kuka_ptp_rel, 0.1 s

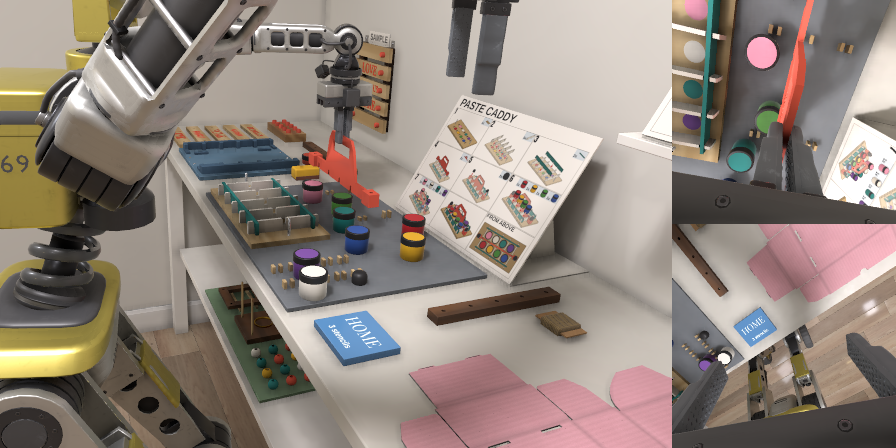R joints 147 33 -122 83 -45 101 -129, 420 -200 408, 0 0 -100, -19 -98 0, 110. L joints 112 69 -111 80 -83 91 111, 457 465 173, 1 1 -100, 98 19 1, 5. Torso joints 380. Base. Camera 131 -798 487, 23 90 -37, 97 -23 6

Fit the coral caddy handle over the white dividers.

L: PTP_REL {A1 1.29, A2 4.50, A3 0.86, A4 6.39, A5 -1.00, A6 1.95, A7 2.25}
L: GRIP(0.3)
